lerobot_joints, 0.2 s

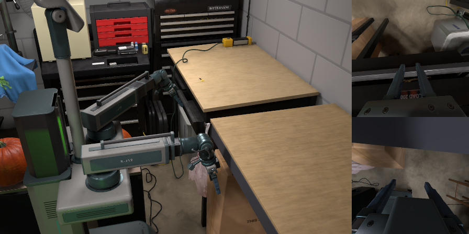R joints 0 4 9 0 -76 0, 520 -170 50, 24 0 -97, 0 -100 0, 80. L joints 47 66 70 24 -69 -52, 537 567 78, 53 1 -85, 0 100 1, 30. Torso joints 524. Camera 114 -1273 1073, 18 85 -50, 98 -22 -1
{"right_j1.pos": 0.2, "right_j2.pos": 4.0, "right_j3.pos": 8.9, "right_j4.pos": 0.2, "right_j5.pos": -76.2, "right_j6.pos": -0.2, "right_grip.pos": 100, "left_j1.pos": 47.5, "left_j2.pos": 66.3, "left_j3.pos": 69.6, "left_j4.pos": 24.2, "left_j5.pos": -68.9, "left_j6.pos": -52.2, "left_grip.pos": 37, "t1.pos": 523.7}

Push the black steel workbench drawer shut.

{"right_j1.pos": 0.2, "right_j2.pos": 4.2, "right_j3.pos": 9.1, "right_j4.pos": 0.3, "right_j5.pos": -76.3, "right_j6.pos": -0.2, "right_grip.pos": 100, "left_j1.pos": 45.6, "left_j2.pos": 74.7, "left_j3.pos": 78.1, "left_j4.pos": 24.1, "left_j5.pos": -68.0, "left_j6.pos": -50.7, "left_grip.pos": 37, "t1.pos": 523.7}
